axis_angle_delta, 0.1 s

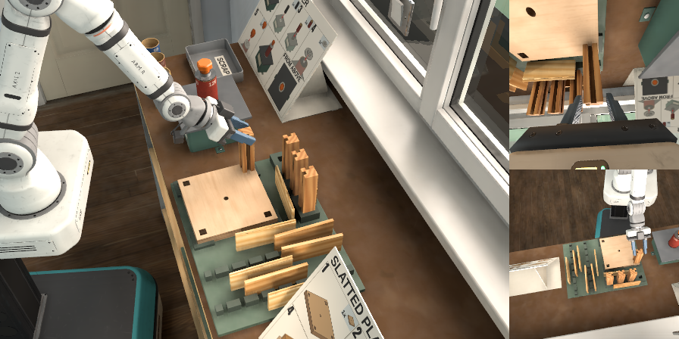R 580 93 160, 72 19 -67, -25 97 0, 44. Camera 553 -933 1138, 3 68 -73, 100 -6 -2

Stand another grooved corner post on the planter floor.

position: 1.3 -0.8 4.2; rotation: -0.30 -0.95 0.00 0.5
